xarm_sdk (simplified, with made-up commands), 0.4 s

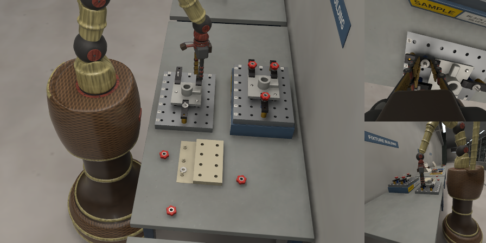R 457 221 99, -1 0 -100, 25 -97 0, 31. Base. Camera 494 -1280 1427, -5 67 -74, 100 8 0
arm.set_servo_cartesian([456.8, 220.8, 99.4, -179.8, 0.4, 14.8])
arm.set_gripper_position(198)
base.move(0.0, 0.0, 0.0)

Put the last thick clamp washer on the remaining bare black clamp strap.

arm.set_servo_cartesian([457.1, 220.7, 102.9, -179.8, 0.4, 14.8])
arm.set_gripper_position(246)
base.move(0.1, -0.2, 0.0)
